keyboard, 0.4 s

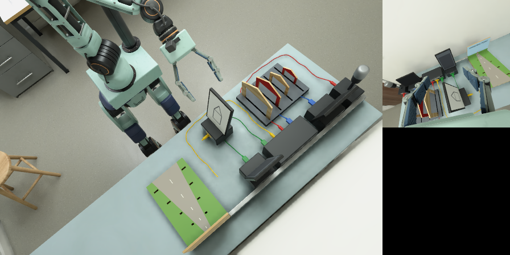R -90 753 440, 47 64 -61, -84 11 -54, 98. Base. Camera 1185, -16 92 37, 98 18 0

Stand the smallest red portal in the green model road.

> d66 f28 s4 i7 q5 j11 x28
